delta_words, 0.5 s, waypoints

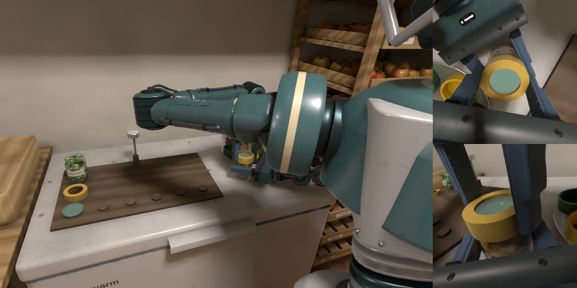R 94 459 760, -91 11 41, 41 -1 91, 57. L 114 421 751, 0 100 0, -91 0 -42, 59. Base. Camera 506, 2 45 89, 100 -5 0

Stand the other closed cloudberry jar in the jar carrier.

R right 1 tipaway 0 close 10 L down 1 tipaway 1 cw 37 tipright 1 close 9 B499500500
